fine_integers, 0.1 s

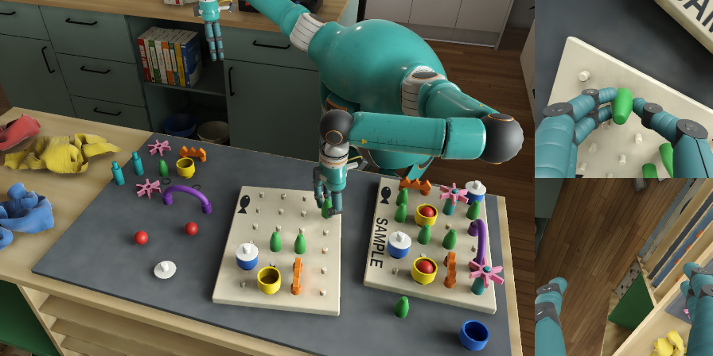R 364 -377 1057, 0 1 -100, 32 95 1, 126, tips 0 -75 146, 12 74 147, -12 74 147. L 445 290 919, -3 -4 -100, 31 95 -5, 15, tips 0 16 144, 12 -16 146, -12 -17 146. Base. Camera 985 839 1661, -42 -63 -65, -82 57 -2
36362,-37708,105718,-5080,-31001,-122,12610,0,-7489,14558,1151,7364,14674,-1151,7364,14674,44506,29016,91888,-4953,-30784,708,1525,0,1634,14385,1151,-1552,14565,-1152,-1651,14583,0,0,0

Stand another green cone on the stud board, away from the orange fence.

36363,-37717,105715,-5080,-31001,-122,12610,0,-7487,14559,1152,7360,14675,-1151,7360,14675,44506,29016,90888,-4954,-30787,699,39,0,-810,13100,1152,467,13678,-1152,522,13679,2,-3,0
